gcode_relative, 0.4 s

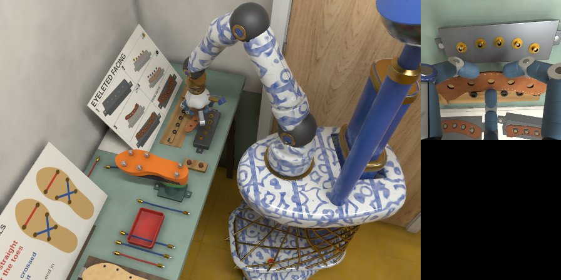R 338 -249 65, -3 0 -100, 81 59 -2, 36, tips 0 -25 132, 23 12 131, -24 14 133. Base. Camera 328 662 1178, -1 -58 -81, -100 7 -3

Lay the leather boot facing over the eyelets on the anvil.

G91 G1 X-0.9 Y9.6 Z-0.5 A0.0 B0.0 C0.0 S21.3
